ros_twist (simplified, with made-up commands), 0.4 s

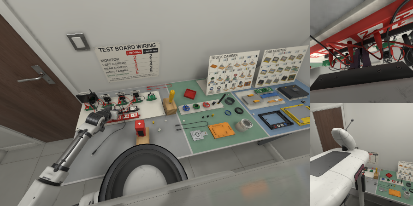R 691 173 50, 68 -19 -71, 27 96 1, 8. Base. Head -11 52. Camera 243 -15 659, 60 -12 -79, -20 -98 0

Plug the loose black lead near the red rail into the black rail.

twist: {linear: {x: 0.000, y: 0.000, z: 0.000}, angular: {x: 0.00, y: 0.00, z: 0.00}}
gripper: {position: 0.019}
cmd_vel: {linear: {x: 0.000, y: 0.000}, angular: {z: 0.000}}
head: {pan: 0.00, tilt: 0.00}
